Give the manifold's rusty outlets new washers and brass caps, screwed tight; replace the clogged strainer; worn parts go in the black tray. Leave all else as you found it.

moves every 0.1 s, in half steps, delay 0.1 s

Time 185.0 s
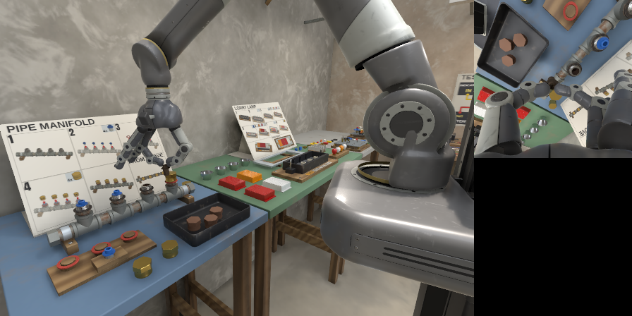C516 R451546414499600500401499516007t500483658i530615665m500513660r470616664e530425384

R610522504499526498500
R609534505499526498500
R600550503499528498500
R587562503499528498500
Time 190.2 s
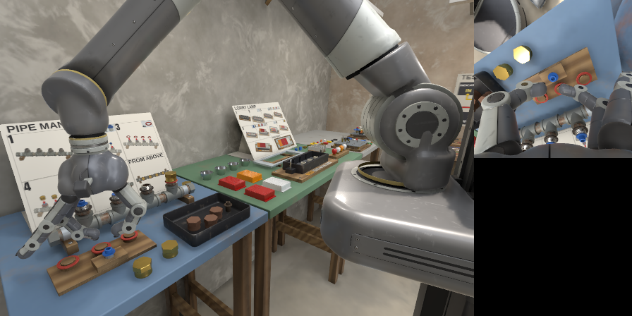C516 R432569361500600500404500473021t500477658i530622660m500521660r470623658e507438373

R497522499
R500520500
R500518500
R500512500
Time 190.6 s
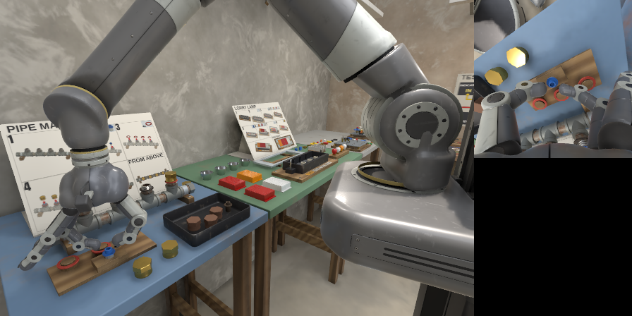C516 R431574361500600500404500473021t500477658i530622660m500521660r470623658e505440374

hold
hold
Rt500504500i500503497m500496500r500501499
Rt500505500m500495500
Rm500495500
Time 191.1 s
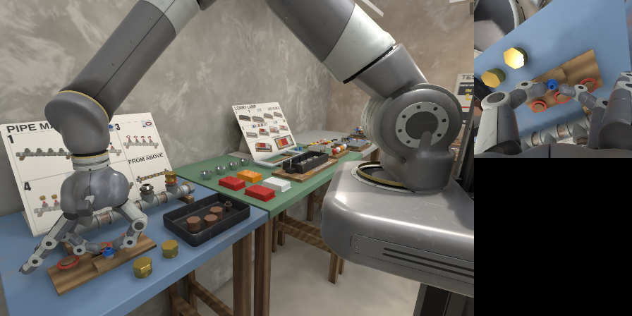C516 R431575361500600500404500473020t500477658i530622660m500520660r470623658e505440374

Rt500504500m500495500r500502498
Rt500503500m500495500
Rt500503500m500495500
Rt500499500m500499500
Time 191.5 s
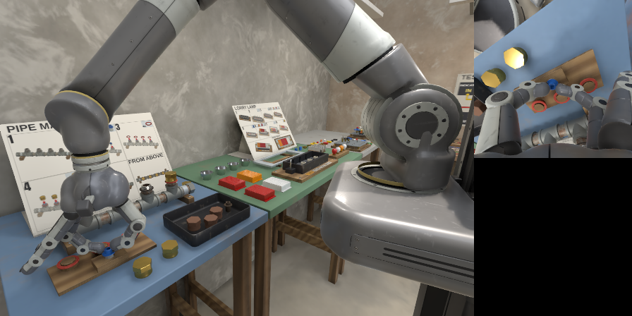C516 R431575361500600500404500473009t500482658i530621660m500514660r470622659e505440374

Rt500501499i500502498m500497498r500501499
Ri500499500r500498501
Rt500502499i500498501m500496498r500497502
Rt500502499i500499501m500497499r500497502
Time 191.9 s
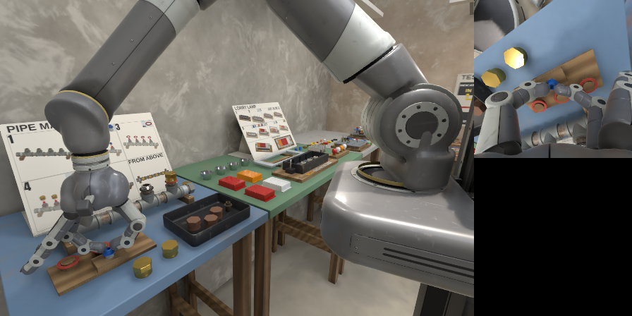C516 R431575361500600500404500473007t500482658i530618663m500512660r470619662e505440374

Ri500501499
Rr500503498
R501498502i500501499r500504497
R501490502i500498501
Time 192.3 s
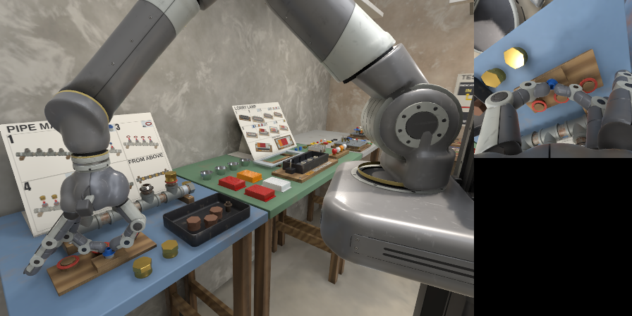C516 R431575361500600500404500473006t500483658i530616664m500512660r470613667e505440374

R500478500t500502499i500496503
R500470500
R500466504500502500500i500496503
R501452518500504500500
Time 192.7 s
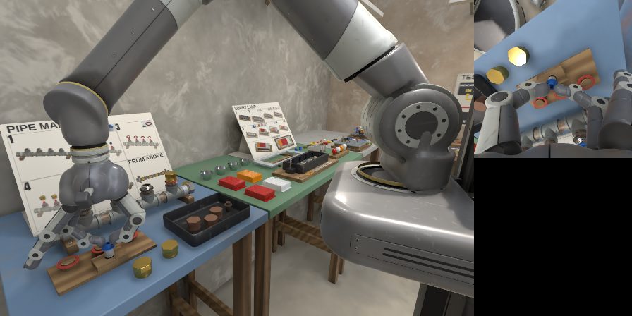C516 R431571361500600500404500473006t500483658i530614666m500512660r470615666e507438373

R500438537500506500500
R504436564499508498500
R504440588499510498500
R501452603500508500500
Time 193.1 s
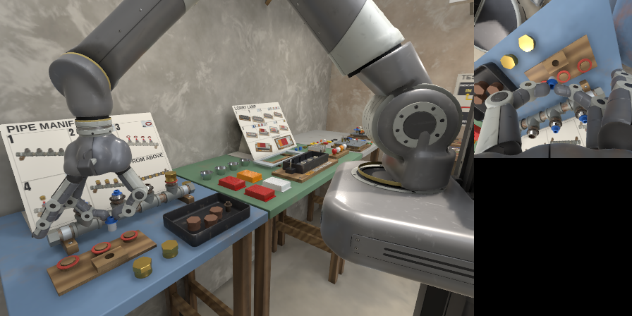C516 R432557372500600500402500478006t500483658i530611668m500512660r470615666e515432377

R504464608500508500500
R503474611499508498500
R501480612500508500500
R504490604500508500500
